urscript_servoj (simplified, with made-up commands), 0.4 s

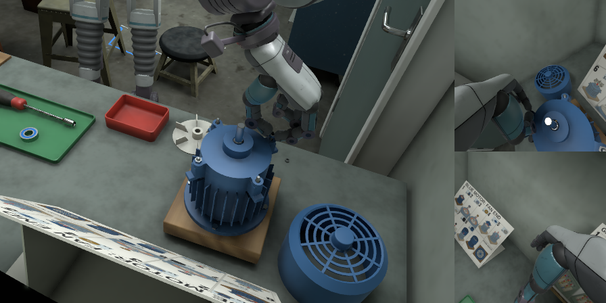R joints 84 37 -62 115 47 -97 64, 683 -69 364, 0 0 -100, 100 0 0, 119, tips 21 -14 152, 30 130 154, 6 130 155. L joints 73 61 -68 105 46 -105 117, 653 441 185, -2 -7 -100, -19 -98 7, 0, tips 24 -46 133, 28 -70 136, 9 -56 79. Torso joints 539. Base. Camera 1102 328 621, -68 6 -73, -4 99 12
right: servoj([1.4607, 0.6507, -1.0750, 2.0154, 0.8162, -1.6904, 1.1172])
right: rq_move(0)
right: set_thumb([0.021, -0.014, 0.152])
right: set_index([0.030, 0.130, 0.154])
right: set_middle([0.006, 0.130, 0.155])
left: servoj([1.2795, 1.0640, -1.1919, 1.8386, 0.8011, -1.8372, 2.0403])
left: rq_move(255)
left: set_thumb([0.024, -0.046, 0.133])
left: set_index([0.028, -0.070, 0.136])
left: set_middle([0.009, -0.056, 0.079])
set_torso([0.539])
set_base([0.000, 0.000, 0.0000])

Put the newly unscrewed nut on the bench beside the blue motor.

left: servoj([1.2812, 1.0550, -1.1835, 1.8321, 0.8110, -1.8651, 2.0716])
left: set_thumb([0.025, -0.053, 0.130])
left: set_index([0.028, -0.063, 0.132])
set_base([0.000, 0.000, -0.0001])
